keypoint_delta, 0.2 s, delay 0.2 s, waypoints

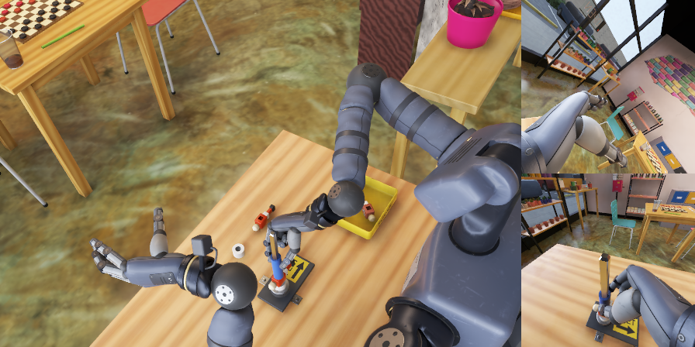R -55 942 546, -30 83 -47, -82 3 58, 9, tips 15 29 124, 16 61 126, 6 45 63, -11 43 56, -22 42 51. L -297 680 468, -51 4 86, 86 -2 51, 96, tips 15 12 123, 21 -106 124, 4 -106 125, -13 -107 122, -28 -104 102. Camera 1082, -7 76 65, 100 10 0

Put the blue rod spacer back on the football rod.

R500498502506500496494500504t500494500i500505500m500500500r500500500l501499500 L500500500
